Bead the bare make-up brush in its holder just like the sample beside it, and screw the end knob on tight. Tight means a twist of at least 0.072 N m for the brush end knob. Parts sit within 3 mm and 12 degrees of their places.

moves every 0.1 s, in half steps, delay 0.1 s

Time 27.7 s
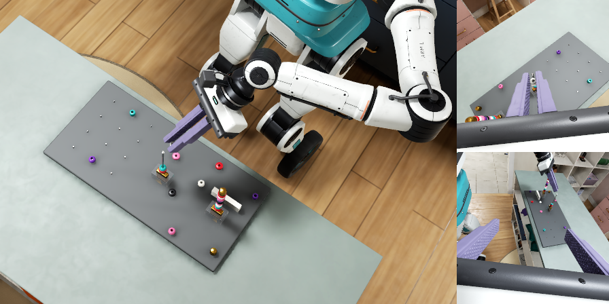C566 R470737489543557430419490442128e475740589 L504785380440575473459500591012e617733378

hold
L489500495
L478500494
L477502492
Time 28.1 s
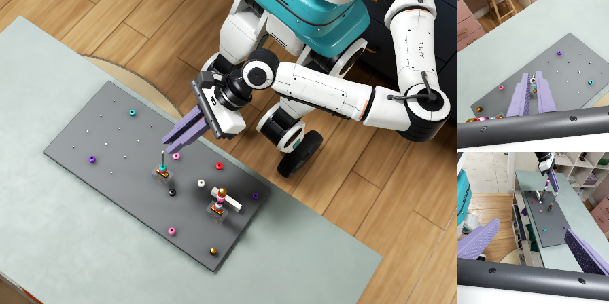C566 R470737489543557430419490442128e475740589 L503785379440575473459500591012e616733378

L481502491
L489504495
L496508498
L499508498
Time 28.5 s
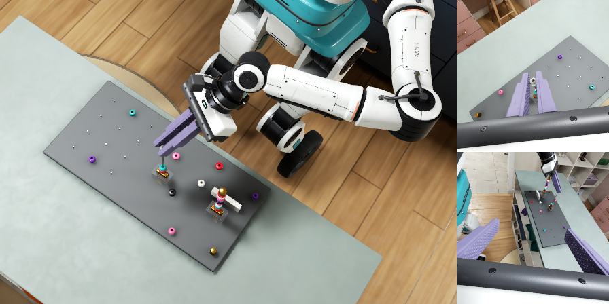C566 R470737489543557430419490442128e475740589 L499786378440575473459500591012e612733378

L499508498
L500512500
L500520500
L500532500
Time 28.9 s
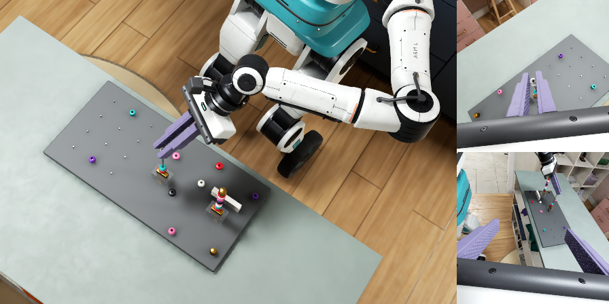C566 R470737489543557430419490442128e475740589 L499788377440575473459500591012e612734378

L500542500e499516498
L500550500e499518498
L500552500e497518500
L500550500
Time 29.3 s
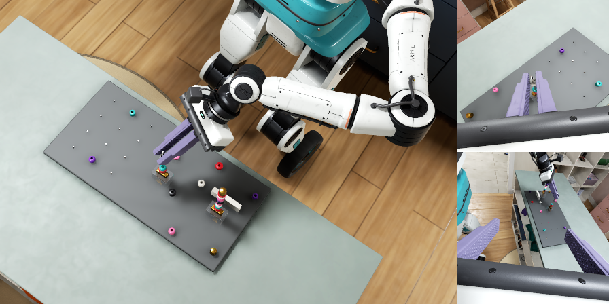C566 R470737489543557430419490442128e476739590 L499798377440575473459500591012e612738378

L500544500
L501534502
L500524500501500502518
L500512500
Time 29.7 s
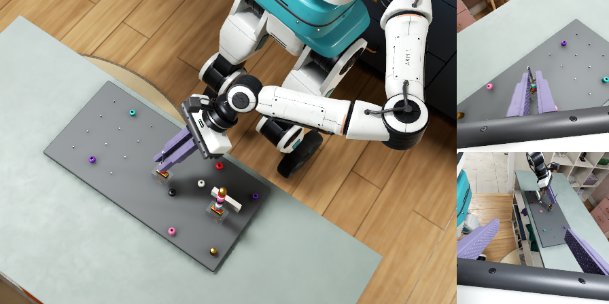C566 R470737489543557430419490442128e475740589 L499807378440575473459500591012e611742378

hold
hold
hold
hold
